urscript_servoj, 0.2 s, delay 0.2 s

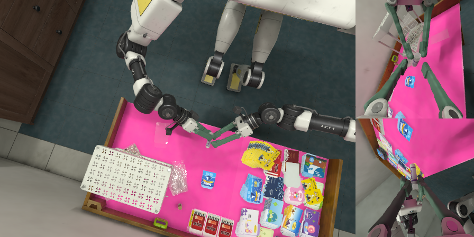R joints 73 32 -32 109 -70 -12 -11, 582 -64 194, 15 78 -61, -58 -43 -69, 17. L joints 112 30 -120 117 23 -43 -169, 592 -29 177, 60 -65 -46, -67 -9 -74, 42. Torso joints 156. Camera 709 -170 1080, -18 -5 -98, -28 96 0
servoj([1.2743, 0.5648, -0.5672, 1.9026, -1.2276, -0.2152, -0.1990]) # right
rq_move(220) # right
servoj([1.9506, 0.5156, -2.0969, 2.0420, 0.4026, -0.7592, -2.9504]) # left
rq_move(168) # left
set_torso([0.156])

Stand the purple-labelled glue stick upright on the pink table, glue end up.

servoj([1.2739, 0.5652, -0.5667, 1.9028, -1.2271, -0.2142, -0.1998]) # right
rq_move(253) # right
servoj([1.9431, 0.4561, -2.0705, 1.9451, 0.3384, -0.7337, -2.8775]) # left
